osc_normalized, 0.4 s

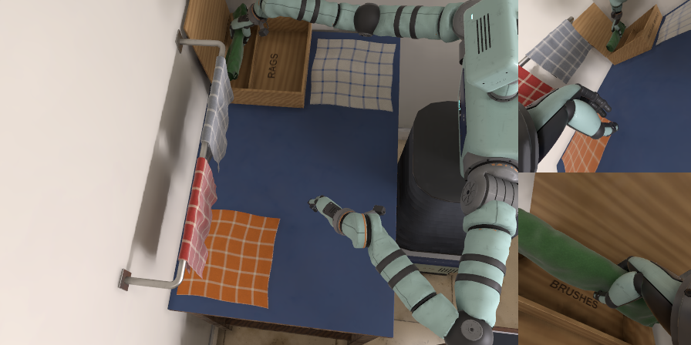R 751 -314 97, 8 17 -98, 98 -18 5, 1, tips 13 31 104, 18 45 105, 4 43 104. L 446 246 142, 16 -12 -98, -80 56 -20, 20, tips 13 -23 104, 18 -56 105, 4 -56 105. Base. Camera 455 640 1364, 13 -37 -92, -99 -12 -9

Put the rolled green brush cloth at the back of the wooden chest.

[0.003, -0.002, -0.138, 0.000, 0.000, 0.000, 1.00, 0.000, 0.000, 0.000, 0.000, 0.000, 0.000, 0.000, 0.000, 0.000, 0.000, 0.000, 0.000, 0.000, 0.000, 0.000, 0.50, 0.000, 0.000, 0.000, 0.000, 0.000, 0.000, 0.000, 0.000, 0.000, 0.000, 0.000, 0.000]
